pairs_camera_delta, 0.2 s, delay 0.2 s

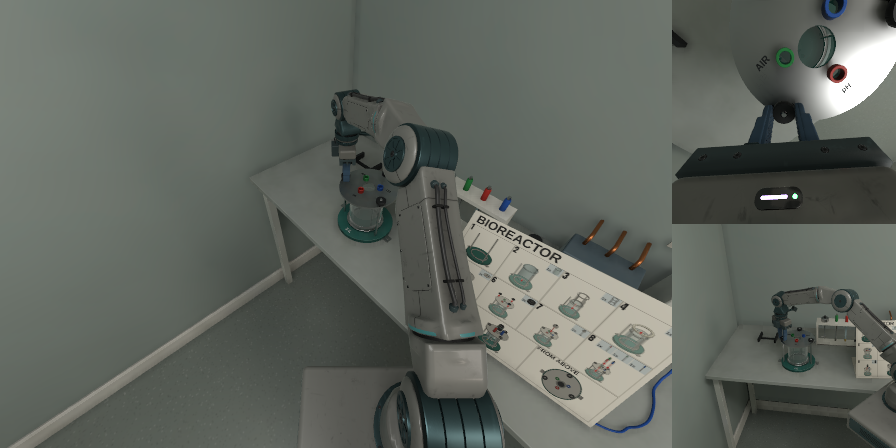R 32 -160 889, 1 67 74, 3 74 -67, 28. Base. Camera 734, 0 -67 -74

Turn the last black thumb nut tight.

position x=+1 y=-1 z=-1 rotation rx=+0.9 ry=+36.3 rz=+40.2 grip=-8 | base forward=+0 left=+0 turn_left=+0.0
